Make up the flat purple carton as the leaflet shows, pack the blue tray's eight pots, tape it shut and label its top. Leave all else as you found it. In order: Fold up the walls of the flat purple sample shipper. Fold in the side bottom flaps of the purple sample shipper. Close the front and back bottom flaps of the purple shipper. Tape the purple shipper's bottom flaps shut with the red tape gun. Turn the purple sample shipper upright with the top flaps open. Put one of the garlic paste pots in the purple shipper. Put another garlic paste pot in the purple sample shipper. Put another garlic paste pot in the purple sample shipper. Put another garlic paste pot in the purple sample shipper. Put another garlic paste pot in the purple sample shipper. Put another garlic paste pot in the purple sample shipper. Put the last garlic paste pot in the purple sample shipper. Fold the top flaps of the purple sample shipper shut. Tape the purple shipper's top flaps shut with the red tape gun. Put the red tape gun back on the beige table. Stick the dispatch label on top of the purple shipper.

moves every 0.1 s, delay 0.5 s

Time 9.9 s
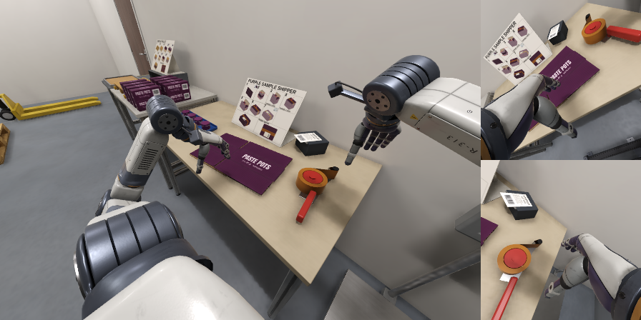C539 R584568342500600500574500568096t515488623i521606624m504606625r487607622l472604602e600538251 L479587354500600501426501432096t515512623i521394624m504394625r487393622l472396602e412602320 E547539

hold
R500499500 L500499500
R500494500e500494500 L500495500e500494500
R500488500e500488500 L500488500e500488500
R500482500e500482500 L500482500e500482499
R500478500e500478500 L500478500e500478500
R500474500e499475500 L500474500e500475502
R500472500e499474500 L500472500e500473504
R500475500e500477500 L500475500e500476502
R500476500e500477500 L500476500e500477501
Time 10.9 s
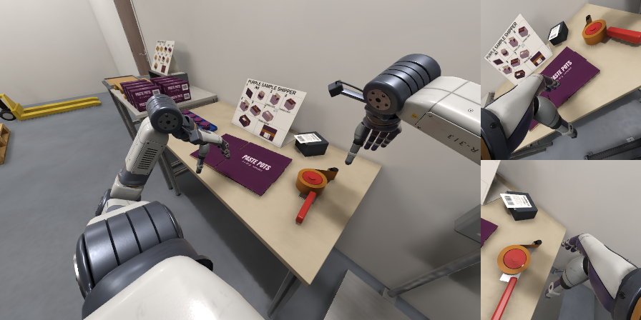C539 R584567342500600500574500568096t515488623i521606624m504606625r487607622l472604602e600538251 L479587354500600501427501432096t515512623i521394624m504394625r487393622l472396602e412602320 E547539

R500477500e500477500 L500477500e500477500
R500478500e500477500 L500478500e500478499
R500479500e500478500 L500479500e500479499
R500478500e500478500 L500478500e500478500
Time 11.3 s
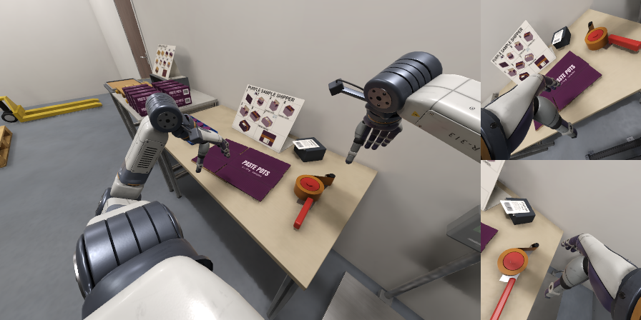C539 R584566342500600500573500568096t515488623i521606624m504606625r487607622l472604602e599537251 L479586354500600501427501432096t515512623i521394624m504394625r487393622l472396602e412601321 E547539

R500477500e500478500 L500477500e500477501
R500479500e500479500 L500479500e500479500
R500479500e500479500 L500479500e500479500
R500479500e500479500 L500479500e500479500
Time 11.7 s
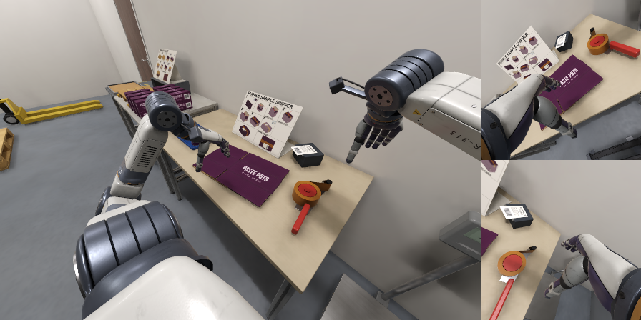C539 R584566342500600500574500568096t515488623i521606624m504606625r487607622l472604602e599537251 L479585354500600501427501432096t515512623i521394624m504394625r487393622l472396602e412601321 E547539

R500479500e500479500 L500479500e500479500
R500480500e500480500 L500480500e500480499
R500479500e500479500 L500479500e500479500
R500480500e500479500 L500480500e500480499
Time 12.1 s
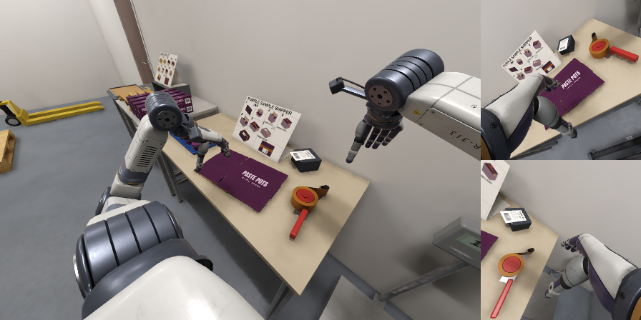C539 R584566342500600500574500568096t515488623i521606624m504606625r487607622l472604602e599537251 L479585354500600501427501432096t515512623i521394624m504394625r487393622l472396602e412600321 E547539

R500480500e500479500 L500479500e500479499
R500481500e501480500 L500481500e500480497
R500485500e502482500 L500485500e500484495
R500491500 L500491500e500490496
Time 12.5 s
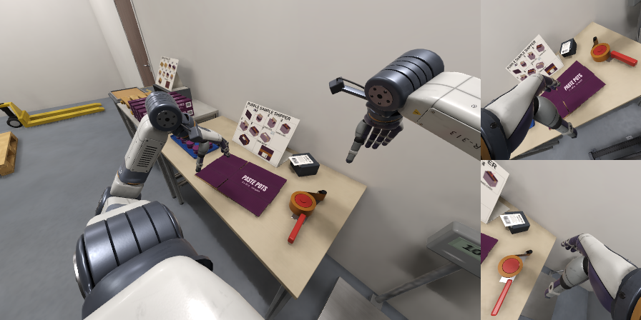C539 R584566342500600500574500568096t515488623i521606624m504606625r487607622l472604602e599537251 L479585354500600501427501432096t515512623i521394624m504394625r487393622l472396602e412600321 E547539

L500497500
hold
hold
L500499500
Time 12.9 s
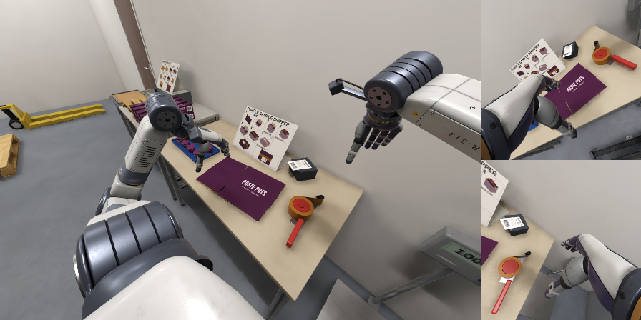C539 R584567342500600500574500568096t515488623i521606624m504606625r487607622l472604602e599538251 L479586354500600501427501432096t515512623i521394624m504394625r487393622l472396602e412601320 E547539

hold
hold
B500503500
B500509500
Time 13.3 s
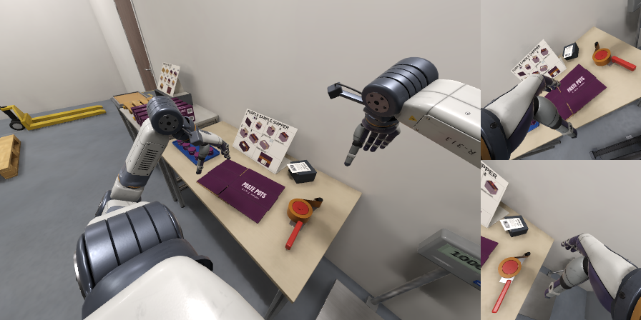C539 R584568342500600500574500568096t515488623i521606624m504606625r487607622l472604602e600539251 L479588354500600501427501432096t515512623i521394624m504394625r487393622l472396602e412602319 E547539

B500516500
B500523500
B500530501
B500537501
B500544500
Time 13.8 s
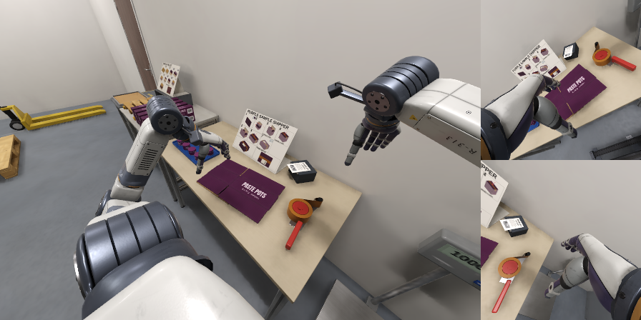C539 R584568342500600500574500568096t515488623i521606624m504606625r487607622l472604602e599538251 L479587354500600501427501432096t515512623i521394624m504394625r487393622l472396602e412602320 E547539

B500550500
B500554501
B500560501
B501564501
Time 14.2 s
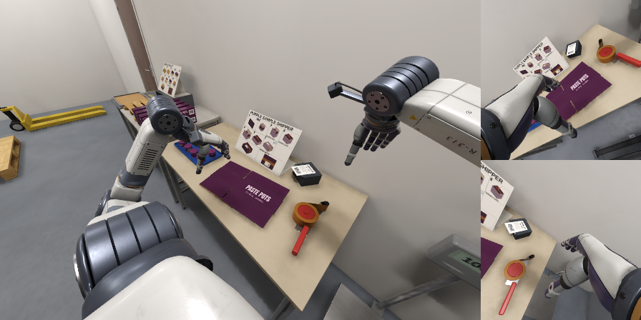C539 R584568342500600500574500568096t515488623i521606624m504606625r487607622l472604602e599538251 L479587354500600501427501432096t515512623i521394624m504394625r487393622l472396602e412602320 E547539

B501566501
B500569501
B500571501
B501573501
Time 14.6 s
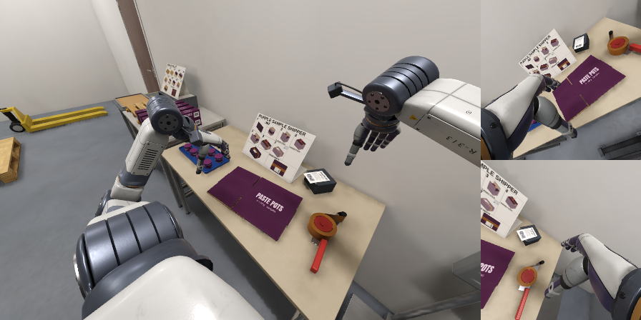C539 R584568342500600500574500568096t515488623i521606624m504606625r487607622l472604602e599538251 L479587354500600501427501432096t515512623i521394624m504394625r487393622l472396602e412602320 E547539

B501572501
B500573500
B500572500
B501570501
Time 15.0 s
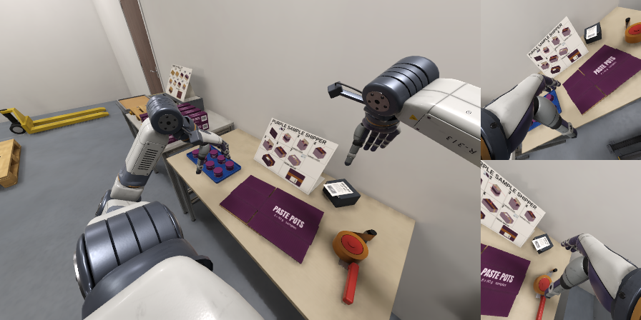C539 R584568342500600500574500568096t515488623i521606624m504606625r487607622l472604602e599538251 L479587354500600501427500432096t515512623i521394624m504394625r487393622l472396602e412602319 E547539

B501567501
B501564501
B501561501
B500556501
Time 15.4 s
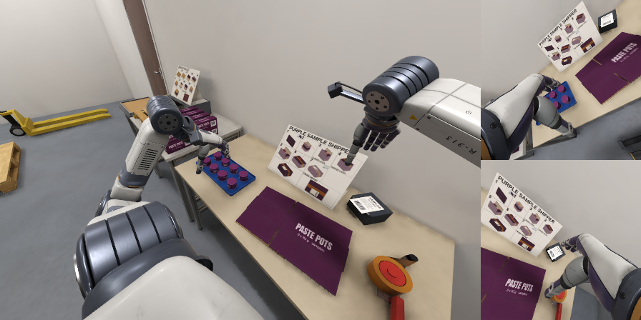C539 R584568342500600500574500568096t515488623i521606624m504606625r487607622l472604602e600538251 L479587354500600501427501432096t515512623i521394624m504394625r487393622l472396602e412602319 E547539

B500551500
B501545500
B501539501
B500533501
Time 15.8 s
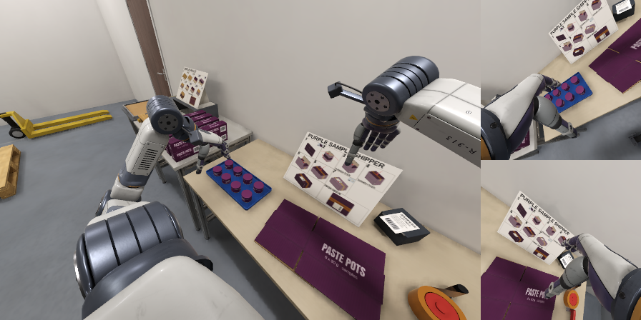C539 R584568342500600500574500568096t515488623i521606624m504606625r487607622l472604602e600538251 L479587354500600501427501432096t515512623i521394624m504394625r487393622l472396602e412602319 E547539

B500526500
B500518500
B500511500
hold
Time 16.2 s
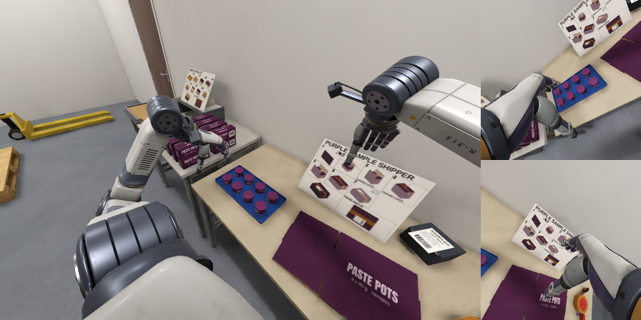C539 R584568342500600500574500568096t515488623i521606624m504606625r487607622l472604602e600538250 L479587354500600501427501432096t515512623i521394624m504394625r487393622l472396602e413602319 E547539

hold
hold
hold
hold
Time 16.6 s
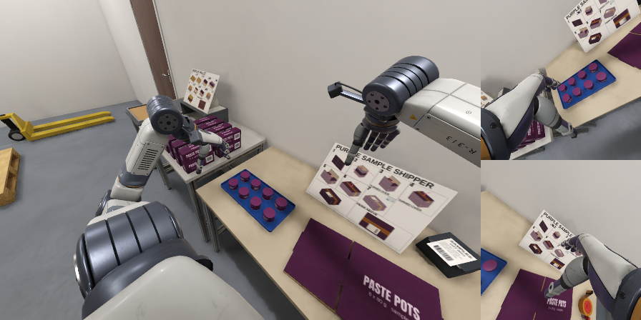C539 R584568342500600500574500568096t515488623i521606624m504606625r487607622l472604602e600538250 L479588354500600501427501432096t515512623i521394624m504394625r487393622l472396602e413602319 E547539

hold
hold
hold
hold
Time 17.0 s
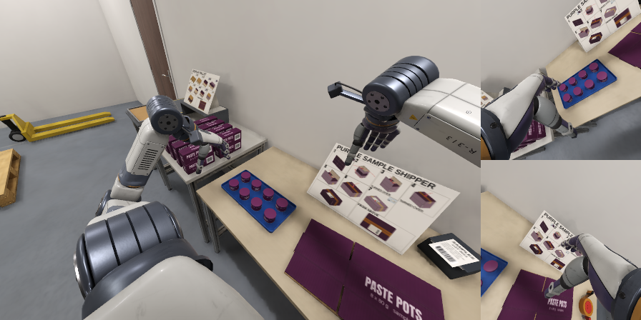C539 R584568342500600500574500568096t515488623i521606624m504606625r487607622l472604602e599538251 L479587354500600501427501432096t515512623i521394624m504394625r487393622l472396602e412602319 E547539

hold
hold
E497500
E480502
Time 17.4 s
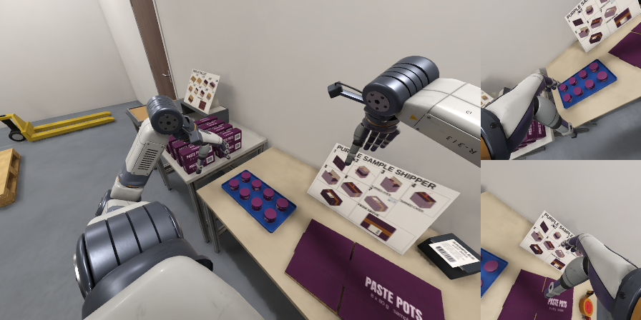C539 R584568342500600500574500568096t515488623i521606624m504606625r487607622l472604602e600538251 L479587354500600501427501432096t515512623i521394624m504394625r487393622l472396602e412602319 E547539

E450505
E415508
E387511
E373512
E376512
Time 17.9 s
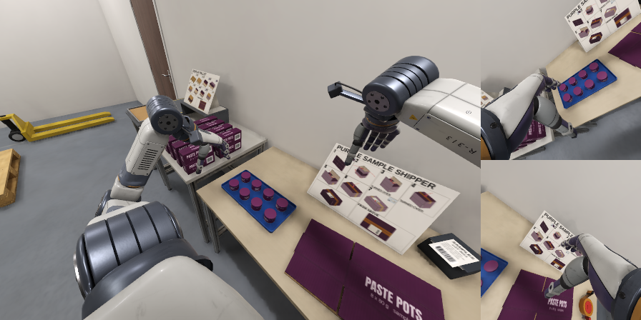C539 R584568342500600500573500568096t515488623i521606624m504606625r487607622l472604602e600538251 L479587354500600501427501432096t515512623i521394624m504394625r487393622l472396602e412602319 E547539

E395510
E428506
hold
hold
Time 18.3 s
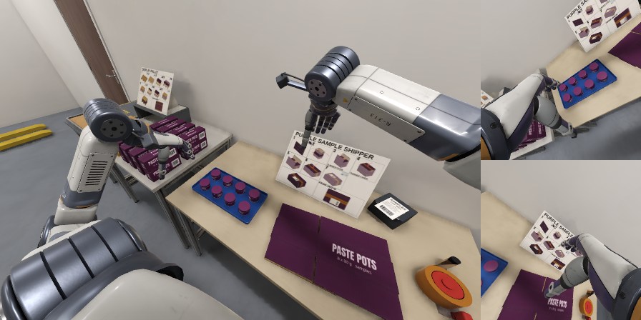C540 R547567361500600500551500586096t515488623i521606624m504606625r487607622l472604602e589538279 L443587342500600501449501414096t515512623i521394624m504394625r487393622l472396602e389601290 E530540

hold
hold
hold
hold
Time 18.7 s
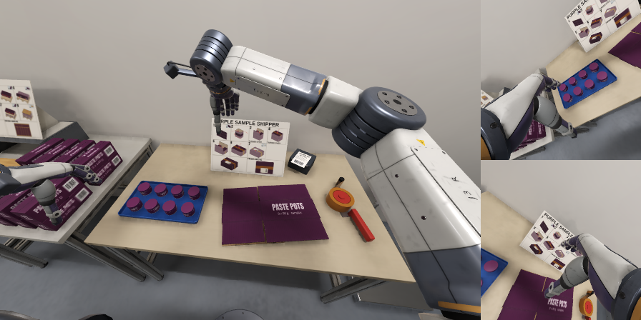C543 R481566368500600500506500600096t515488623i521606624m504606625r487607622l472604602e556537313 L397586304499600501494501400096t515512623i521394624m504394625r487393622l472396602e373600232 E503543

hold
Lt507496501i500497499m500499500
Lt537474501i501491496m500491499r500496499
Lt557443487i503475486m500478495r499487495l497496497
Lt549419467i505470479m500462483r497472485l494491493
Lt509414453i504473478m500465480r496470480l490484486
Lt485440465i503485485m500479484l491484485
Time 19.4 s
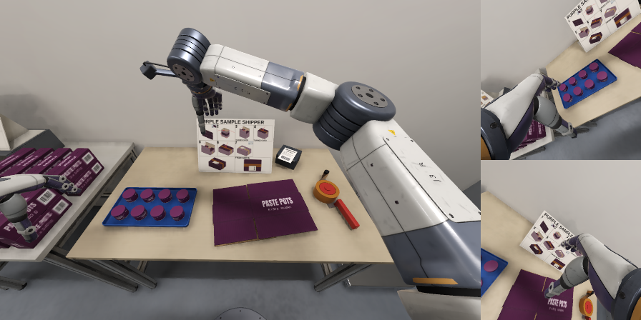C543 R473566367500600500500500600096t515488623i521606624m504606625r487607622l472604602e551537316 L393586298499600501500501400096t515512623i521394624m504394625r487393622l472396602e373600225 E500543

Lm501492492r498490491l494490489
Lt487489494r499495495
Lt492495498l499497496
Rt507504501i500503499m500501500 Ll499497497
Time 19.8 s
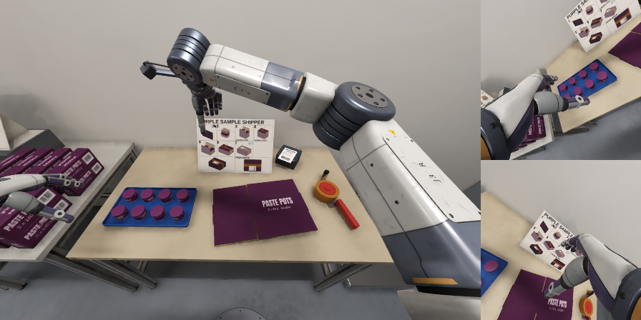C543 R473566367500600500500500600096t515488623i521606624m504606625r487607622l472604602e551537316 L393586298499600501500501400073t575458611i524372613m504369619r486378616l469393601e373600225 E500543

Rt537527501i501509496m500509499r500504499 Lm500500499
Rt557557487i503525486m500522495r499513495l497504497 Ll499498497
Rt549581466i505530479m500538483r497528485l494509493 Ll499498497
Rt509586453i504527478m500535479r496530480l490516486 Lt501500500l500500499
